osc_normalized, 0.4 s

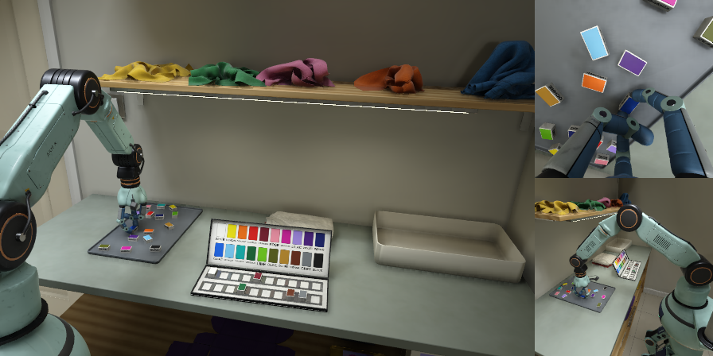R 554 80 842, 0 0 -100, -7 100 0, 33, tips 0 28 102, 20 10 146, -21 10 147. Base. Camera -494 -592 1476, 91 20 -36, 22 -98 2

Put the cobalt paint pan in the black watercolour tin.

[-0.054, -0.084, 0.134, 0.000, 0.000, 0.000, 0.74, 0.000, 0.000, 0.000, 0.000, 0.000, 0.000, 0.000, 0.000, 0.000, 0.000, 0.000, 0.000]
